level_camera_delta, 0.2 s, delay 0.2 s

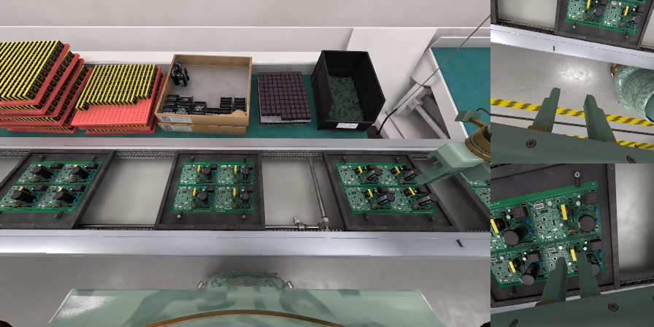R 461 371 192, 0 100 -1, 100 0 4, 15. L -654 174 8, 1 100 1, 100 -1 -7, 34. Base. Head 0 57. Camera 496, 0 84 54, 100 0 0

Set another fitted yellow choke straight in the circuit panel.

R500501488499499500500 L500500501 B500500500
